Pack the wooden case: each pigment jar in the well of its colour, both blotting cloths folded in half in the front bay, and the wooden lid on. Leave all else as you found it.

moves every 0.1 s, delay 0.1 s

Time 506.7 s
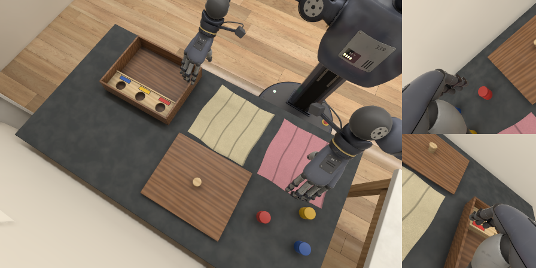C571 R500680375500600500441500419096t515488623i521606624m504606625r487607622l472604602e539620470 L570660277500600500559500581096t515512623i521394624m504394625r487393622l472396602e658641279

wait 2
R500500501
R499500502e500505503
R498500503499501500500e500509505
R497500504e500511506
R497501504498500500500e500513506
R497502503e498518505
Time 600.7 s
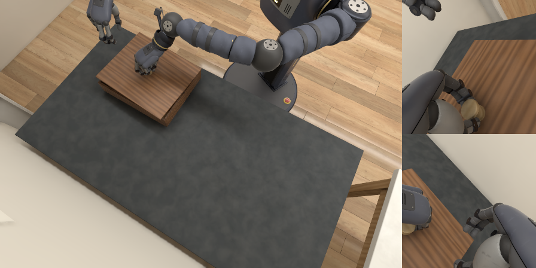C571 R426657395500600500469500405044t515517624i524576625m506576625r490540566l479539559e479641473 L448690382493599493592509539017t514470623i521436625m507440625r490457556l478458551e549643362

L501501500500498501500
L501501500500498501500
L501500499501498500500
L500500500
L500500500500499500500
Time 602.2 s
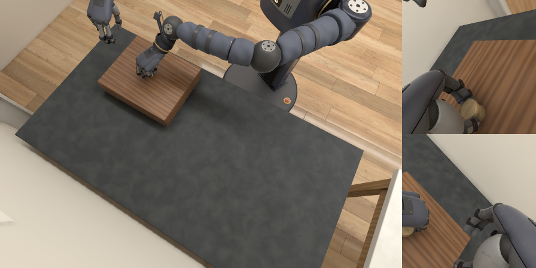C571 R426657396500600500469500405044t515517624i524576625m506576625r490540566l479539559e479641473 L448695382493599493590510543017t514470623i521436625m507440625r490457556l478458551e548646363

Lt501483495i500512496m499505498
Lt501500500i500501500m500501500
L500502499t500501500i500499500m500498500
L500501499t500502500i499497500m501497500
Lt500503500i499496500m500496500
L500498500t500507500i500492500m500491500r500501502l500501501
L500491500t501515500i501485500m500483500r500503503l500500503
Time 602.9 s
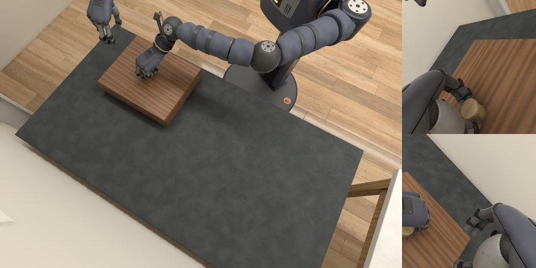C571 R426657396500600500469500405044t515517624i524576625m506576625r490540566l479539559e479642473 L448695382493600493590509543025t514474624i521432626m506436625r490457556l478458551e548646363

L501481501t501518501i502482500m500479501r500502506l500501504
L505470502i502488500r500501504
L509461504t500507500l501502505
L518460509r500500502l501502503
L524466513l501501503
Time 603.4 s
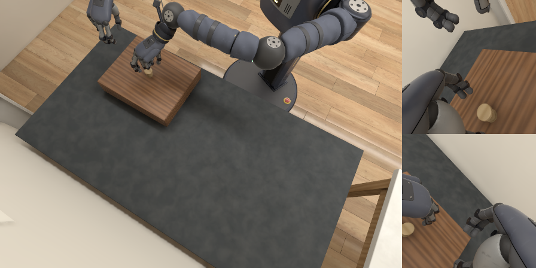C571 R426657396500600500469500405044t515517624i524576625m506576625r490540566l479539559e479641473 L451680384493599493590510543063t515492625i523414626m506414626r490460562l478460557e549640362

L522476510r500500502
L515484507r500500502
L507493504r500500502l500500501
L502498501r500500502
hold
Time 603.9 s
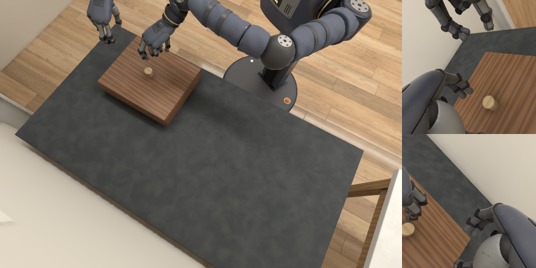C571 R426657396500600500469500405044t515517624i524576625m506576625r490540566l479539559e479641473 L460671388493599493590510543064t515493624i523414626m506414626r490460565l479461559e553633357

L500500500
hold
hold
hold
L500501500
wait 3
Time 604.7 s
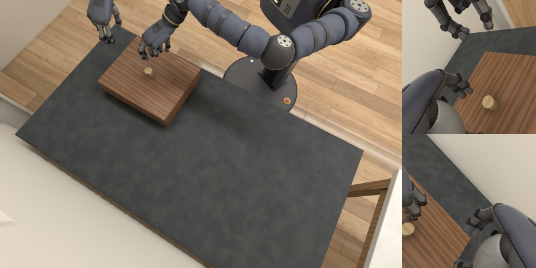C571 R426657396500600500469500405044t515517624i524576625m506576625r490540566l479539559e479641473 L460671388493600493590509543064t515493624i523414626m506414626r490460566l479461560e553633357

hold
hold
hold
hold
hold
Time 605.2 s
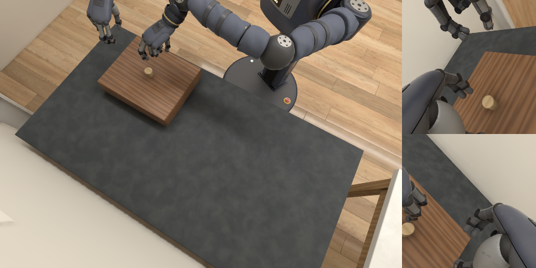C571 R426657396500600500469500405044t515517624i524576625m506576625r490540566l479539559e479641473 L460671388493600493590509543064t515493624i523414626m506414626r490460566l479461560e553633357

hold
hold
hold
hold
hold
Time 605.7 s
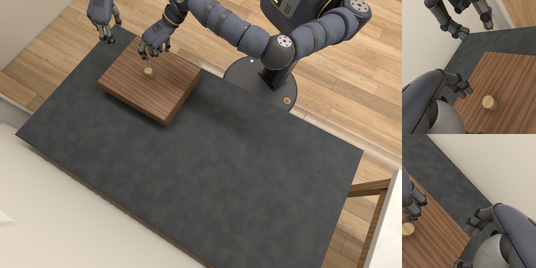C571 R426657396500600500469500405044t515517624i524576625m506576625r490540566l479539559e479641473 L460671388493600493590509543064t515493624i523414626m506414626r490460566l479461560e553633357

done
